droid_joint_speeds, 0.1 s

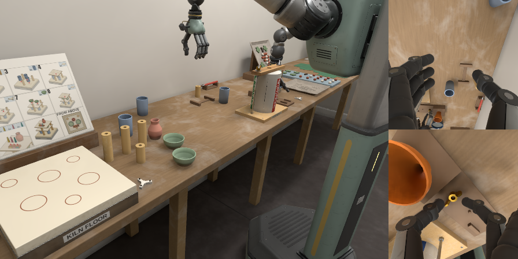R joints 99 29 -128 95 -55 5 -92, 533 -190 51, 0 1 -100, -39 -92 -1, 28, tips 0 -24 145, 23 103 129, 0 22 147, -23 101 131. L joints 133 46 -134 95 -78 27 -35, 543 360 302, -1 1 -100, 97 24 -1, 64, tips 0 42 146, 23 -39 147, 0 -40 147, -23 -39 147. Torso joints 755. Base. Camera -524 1062 536, 74 -51 -44, -54 -84 5

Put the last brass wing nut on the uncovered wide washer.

[-0.20, 0.04, 0.19, -0.09, -0.10, -0.12, -0.11, 0.78, 0.000, 0.000, 0.000, 0.000, 0.000, 0.000, 0.000, 0.000, 0.000, 0.000, 0.000, 0.000, 0.04, -0.01, 0.00, -0.01, -0.03, 0.03, -0.02, 0.49, 0.000, 0.000, 0.000, 0.000, 0.000, 0.000, 0.000, 0.000, 0.000, 0.000, 0.000, 0.000, -0.021, 0.000, 0.000, 0.00]
